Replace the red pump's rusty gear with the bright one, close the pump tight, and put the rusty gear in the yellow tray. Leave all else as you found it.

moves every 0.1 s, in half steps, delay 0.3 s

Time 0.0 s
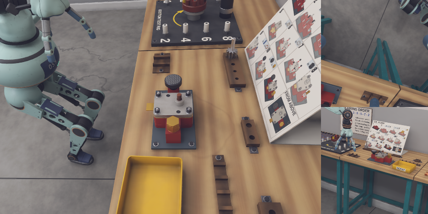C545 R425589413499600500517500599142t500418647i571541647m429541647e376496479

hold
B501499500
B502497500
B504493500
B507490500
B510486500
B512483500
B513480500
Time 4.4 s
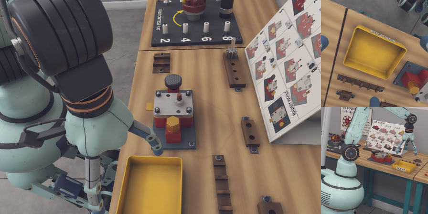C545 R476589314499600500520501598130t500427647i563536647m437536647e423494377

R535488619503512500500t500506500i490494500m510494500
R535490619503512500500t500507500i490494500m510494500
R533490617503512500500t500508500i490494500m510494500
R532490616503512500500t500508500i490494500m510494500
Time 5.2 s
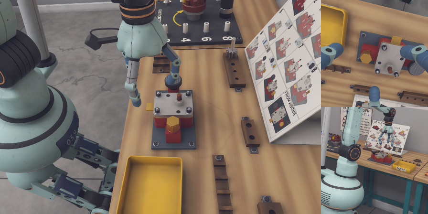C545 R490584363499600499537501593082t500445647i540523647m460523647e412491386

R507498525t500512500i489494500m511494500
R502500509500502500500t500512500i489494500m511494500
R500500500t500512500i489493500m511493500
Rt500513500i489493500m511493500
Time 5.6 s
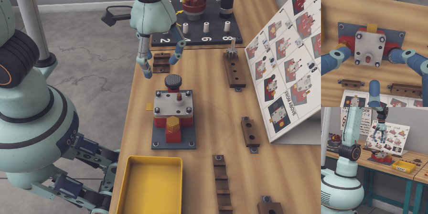C545 R494583377500600500541500591051t500459647i526515647m474515647e413491386

Rt500513500i490494500m510494500
Rt500513499i494497499m506497499
Rt500513500i496498499m504498499
Rt500502499i495497498m505497498
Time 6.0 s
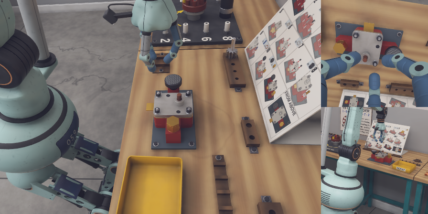C545 R494583377500600500542500591025t500473647i515508647m485508647e413491386

Rt500501500i499499500m501499500
R500502500500512500500t500503499i497499499m503499499
R500510503500554500500t500509497i493496495m507496495
R497518505500594500500t500504500i501501500m499501500
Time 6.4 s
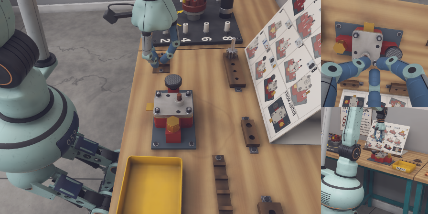C545 R494583377500600500542500591008t500484646i509505646m491505646e413491386

R497520505501608502500t500501499i497498498m503498498
R497518505503610500500t500497502i503502502m497502502
R498520504500610500500t500501500i498499500m502499500
R495520504500612500500t500506498i493496496m507496496
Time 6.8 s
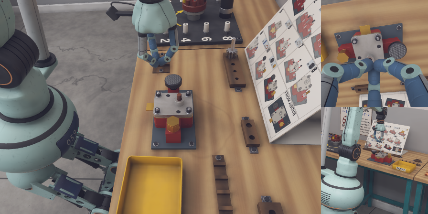C545 R494586377500600500579500561002t500489645i507504645m493504645e413491386

R495520504500608500500t500501501i502501501m498501501
R498518504500612500500
R497518505501610502500
R497518505503596500500
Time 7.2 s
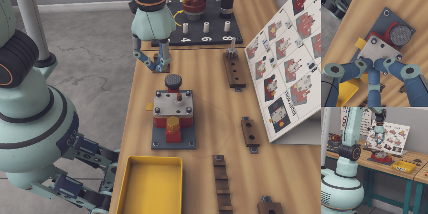C545 R493590378500600500598500482000t500491645i506503645m494503645e414491386

R498510501502556499500
R500502500500518500500i500501500m500501500
hold
hold
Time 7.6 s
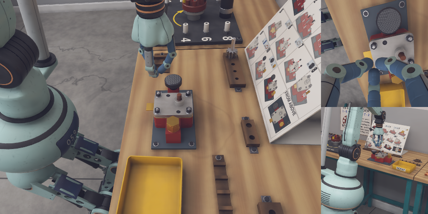C545 R493594379500600501561500421006t500489647i510505646m490505646e415492385

R498506501500544500500
R498512501500590500500
R500514500500606500500
R500514500501608502500
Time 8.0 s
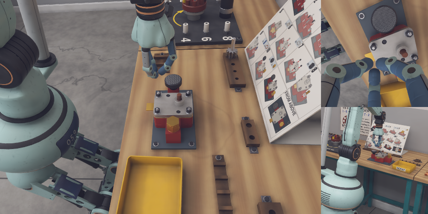C545 R493594379500600500554500416006t500489647i509506646m491506646e415492385

R498514501501606502500
R498514501500608500500
R500514500500608500500
R500516500501606502500
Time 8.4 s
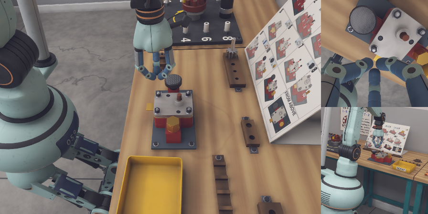C545 R492597380500600501468500405006t500489647i509506646m491506646e416492385

R498516501501608502500
R498514501500600500500
R500508500500562500500
R500502500500522500500
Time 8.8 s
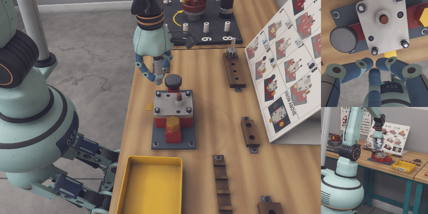C545 R492600380500600501414500449006t500489647i509506646m491506646e418492385

hold
hold
Rt500506499i496498500m504498500
R500504500
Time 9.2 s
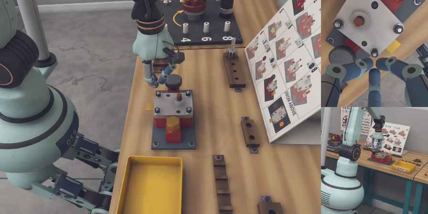C545 R492602380500600500401500485006t500489647i509506646m491506646e418492385

R500508500t500505500i496497500m504497500
R500512500t500501499i498499499m502499499
R500512500t500504498i494496497m506496497
R500510500t500505498
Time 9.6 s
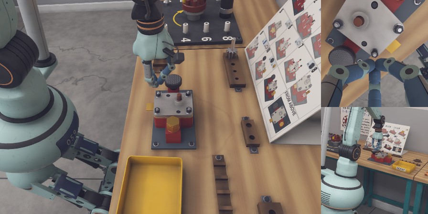C545 R492603380500600500401500484000t500493647i507505647m493505647e419493385

R500510500t500505498
R500512500
R500512500
R500510500
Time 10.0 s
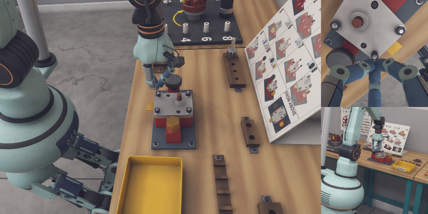C545 R492605380500600500401500484000t500493647i507504647m493504647e420493385

R500510500
R500510500
R500510500
R500512500
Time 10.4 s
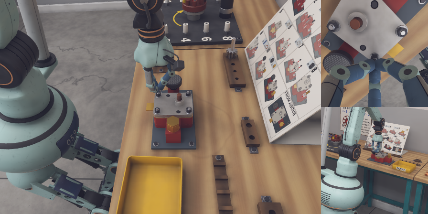C545 R492608380500600500401500484000t500493647i507504647m493504647e422493385

R500512500
R500510500
R500500500
hold
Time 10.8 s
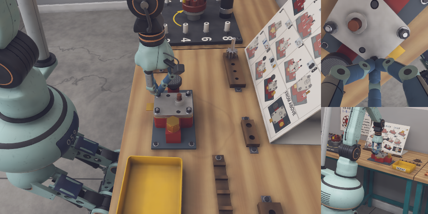C545 R492610380500600500401500484000t500493647i506504647m493504647e423494385

Rt500504498i495497497m505497497
hold
hold
hold
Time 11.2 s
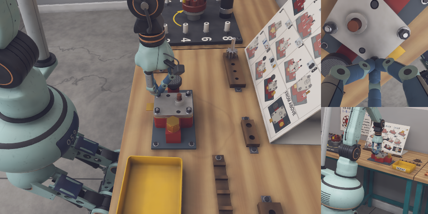C545 R492610380500600500401500484000t500493647i507504647m493504647e423494385

R502514499500450500500
R502524499498400501500
R502524499498384501500i496497498m505498498
R500524500500380500500t500506497i494496497m507497497
R500524500500378500500t500507497i493496497m508497497
R500524500500382500500m508496497
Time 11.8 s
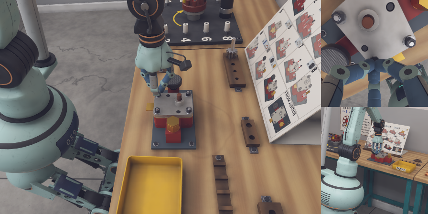C545 R492610380500600500426500433000t500493647i506504646m493503646e424494385

R500524500500382500500t500508496i492495496m509496496
R500524500500380500500t500509496i491494496m510495496
R500524500500380500500t500510495i490494495m511495495
R500524500498380501500i489493494m512494494
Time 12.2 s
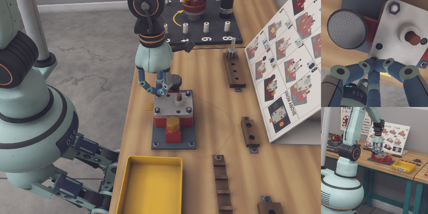C545 R492610380500600500496500400000t500493647i506504646m493503645e424494385

R500524500498380501500t500511494i488493493m513494493
R500524500500382503500t500512493i487492492m514493492
R499524498501380502500t500513493m514493492
R499524498500378500500
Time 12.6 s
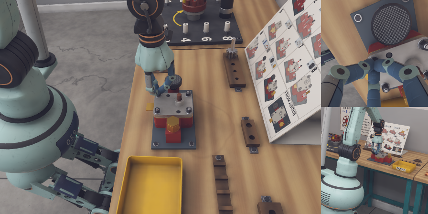C545 R492610380501600500575499434000t500493647i505503646m494503645e423494385

R499522498498380501500
R499522498498382501500
R500522497498382501500
R500522497498382501500
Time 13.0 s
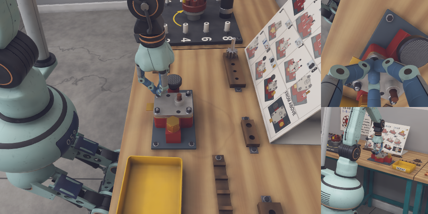C545 R492610380501600500598499519000t500493647i505503645m494503645e424494385

R502522499500380500500
R502522499500378500500
R502522499498378501500
R502522499498380501500t500512494
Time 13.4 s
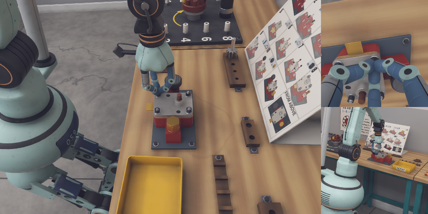C545 R492610380500600500548500588000t500493647i505503645m494503645e424494385

R502522499500382500500
R502522499500380500500
R502522499499380498500
R502520499499388498500
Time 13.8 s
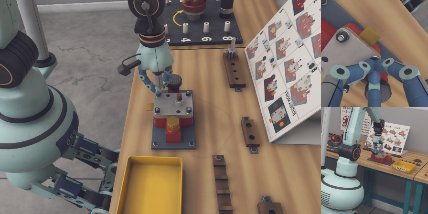C545 R492610380500600500460500592000t500494647i505503645m494503645e424494385

R500504500500428500500
R500488500
R500486500
R499490498
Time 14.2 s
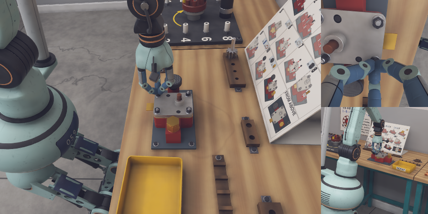C545 R492610380500600500406500533000t500494647i505504645m494503645e423494385

hold
hold
R501500502500548500500
R500500500500600500500
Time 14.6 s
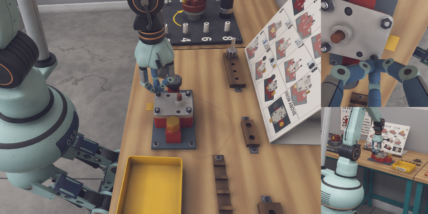C545 R492608380500600500404500529000t500494647i506504646m494503646e422493385

R500502500500618500500
R500502500501616502500t500509495i489493494m511494494
R500500500501618502500t500503498i496498498m504498498
R500500500501618502500
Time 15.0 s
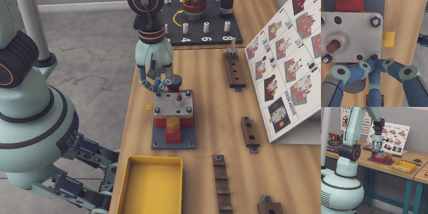C545 R492608380500600500428500570000t500494647i506504646m494503646e422493385

R500500500501620502500
R500500500500620503500
R500500500498620501500
R500500500500618500500
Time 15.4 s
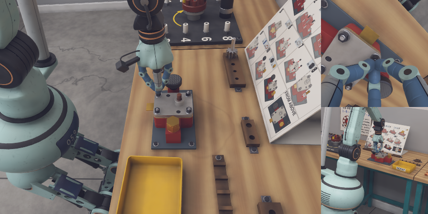C545 R492608380500600501509499600000t500493647i506504647m493504647e422493385

R500500500500620500500
R500500500501620502500
R500500500501618502500
R500500500500616500500
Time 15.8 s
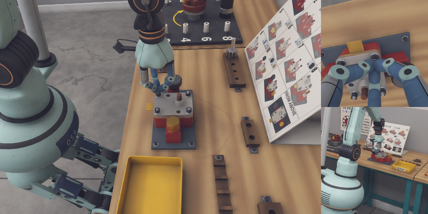C545 R492608380500600500584500554000t500493647i506504647m493504647e422493385

R500500500500618500500
R500500500500620500500
R500502500500618500500i496498498
R500502500500620500500
